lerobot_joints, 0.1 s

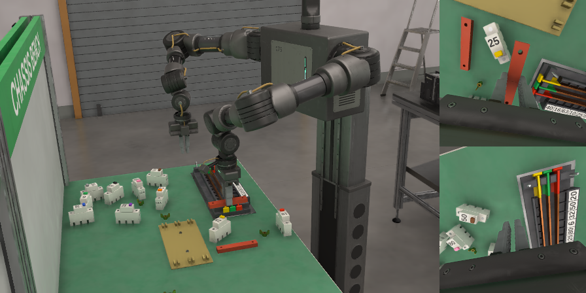R joints 89 65 -118 126 -66 -17 75, 351 -400 142, 0 0 -100, -95 31 0, 9. L joints 81 1 -111 99 -70 -12 -7, 415 22 110, 0 0 -100, -24 -97 0, 21. Torso joints 920. Base. Camera 1229 1367 895, -47 -81 -35, -85 52 -4
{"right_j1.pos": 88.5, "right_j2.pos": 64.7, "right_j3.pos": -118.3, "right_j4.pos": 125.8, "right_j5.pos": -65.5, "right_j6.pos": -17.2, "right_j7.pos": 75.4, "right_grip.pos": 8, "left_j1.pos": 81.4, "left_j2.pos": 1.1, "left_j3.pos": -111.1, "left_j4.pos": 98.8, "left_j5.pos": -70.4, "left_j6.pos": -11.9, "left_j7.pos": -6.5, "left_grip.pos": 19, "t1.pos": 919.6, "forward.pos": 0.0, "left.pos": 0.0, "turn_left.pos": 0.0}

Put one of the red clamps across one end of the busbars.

{"right_j1.pos": 88.4, "right_j2.pos": 64.7, "right_j3.pos": -118.3, "right_j4.pos": 125.8, "right_j5.pos": -65.4, "right_j6.pos": -17.3, "right_j7.pos": 75.3, "right_grip.pos": 9, "left_j1.pos": 81.2, "left_j2.pos": -8.9, "left_j3.pos": -113.7, "left_j4.pos": 97.5, "left_j5.pos": -68.7, "left_j6.pos": -11.3, "left_j7.pos": -0.3, "left_grip.pos": 9, "t1.pos": 920.1, "forward.pos": -0.1, "left.pos": 0.0, "turn_left.pos": 0.0}
